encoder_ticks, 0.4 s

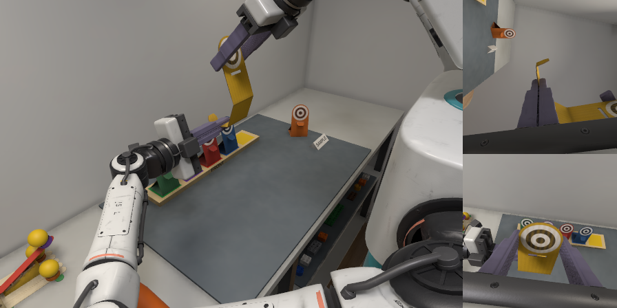R joints 136 20 -95 101 -90 86 81, 504 -38 1250, 71 0 -70, 0 -100 0, 67. L joints 65 37 -68 84 -24 48 24, 520 -31 1099, -1 -100 0, 32 0 95, 0. Torso joints 364. Base. Camera 102 443 1412, 54 -65 -53, -77 -64 -1
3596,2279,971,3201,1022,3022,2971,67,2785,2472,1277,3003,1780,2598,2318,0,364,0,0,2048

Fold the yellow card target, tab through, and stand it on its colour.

3577,2286,956,3283,997,3013,3051,61,2707,2443,1401,3010,1648,2625,1867,0,364,0,0,2048
